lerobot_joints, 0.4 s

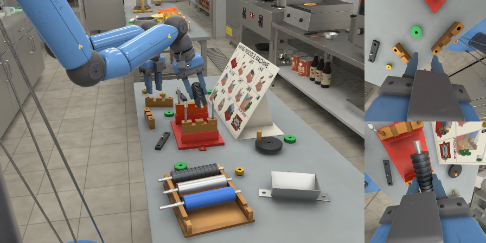R joints -22 17 88 -9 -91 -51, 569 -57 174, 29 -6 -96, 90 -31 29, 36. L joints -2 10 89 0 -99 -68, 500 205 114, 0 0 -100, -94 -35 0, 36. Torso joints 831. Base. Camera 103 -1089 600, 33 84 -42, 92 -38 -4
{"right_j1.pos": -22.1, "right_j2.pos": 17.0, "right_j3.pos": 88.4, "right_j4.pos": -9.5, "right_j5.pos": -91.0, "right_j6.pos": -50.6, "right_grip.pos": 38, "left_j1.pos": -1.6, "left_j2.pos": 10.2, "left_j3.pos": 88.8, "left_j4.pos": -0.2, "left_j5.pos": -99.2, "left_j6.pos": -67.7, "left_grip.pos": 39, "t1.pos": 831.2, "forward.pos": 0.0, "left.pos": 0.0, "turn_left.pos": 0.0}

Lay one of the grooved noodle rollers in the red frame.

{"right_j1.pos": -26.2, "right_j2.pos": 21.0, "right_j3.pos": 77.1, "right_j4.pos": -10.7, "right_j5.pos": -84.6, "right_j6.pos": -50.6, "right_grip.pos": 0, "left_j1.pos": -1.6, "left_j2.pos": 10.1, "left_j3.pos": 89.0, "left_j4.pos": -0.2, "left_j5.pos": -99.2, "left_j6.pos": -67.7, "left_grip.pos": 39, "t1.pos": 831.4, "forward.pos": 0.1, "left.pos": 0.0, "turn_left.pos": 0.0}
